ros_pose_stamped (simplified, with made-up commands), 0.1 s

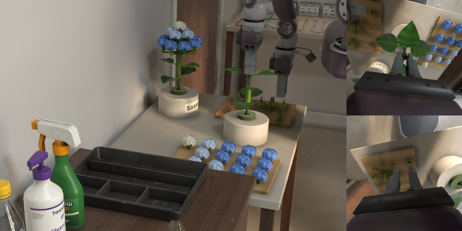R 273 -175 829, -1 0 -100, 0 100 0, 26. L 357 -1 948, 0 -1 -100, -1 100 -1, 15. Base. Camera 88 1640 1446, 28 -89 -37, -95 -30 2
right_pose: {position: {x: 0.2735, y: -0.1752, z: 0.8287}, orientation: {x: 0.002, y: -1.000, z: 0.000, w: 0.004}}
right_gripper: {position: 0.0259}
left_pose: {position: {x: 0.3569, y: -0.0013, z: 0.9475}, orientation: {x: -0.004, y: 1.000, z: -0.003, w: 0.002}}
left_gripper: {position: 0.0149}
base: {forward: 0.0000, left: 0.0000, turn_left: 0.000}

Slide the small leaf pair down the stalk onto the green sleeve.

right_pose: {position: {x: 0.2739, y: -0.1753, z: 0.8285}, orientation: {x: 0.002, y: -1.000, z: 0.000, w: 0.004}}
left_pose: {position: {x: 0.3562, y: -0.0005, z: 0.9227}, orientation: {x: -0.004, y: 1.000, z: -0.003, w: 0.000}}
left_gripper: {position: 0.0000}
base: {forward: -0.0002, left: 0.0000, turn_left: 0.000}
